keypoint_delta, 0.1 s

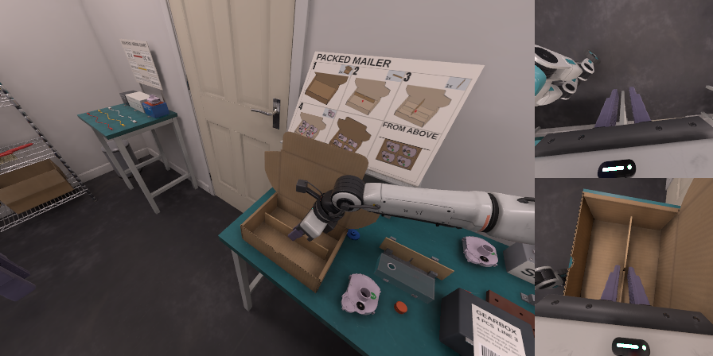R 88 517 353, -32 91 24, 61 0 79, 18. L -399 322 128, 0 100 0, -81 0 58, 25. Base. Head 0 39. Camera 561, 0 64 77, 100 0 0

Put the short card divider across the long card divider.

R500494500500501500500501500 B500500500
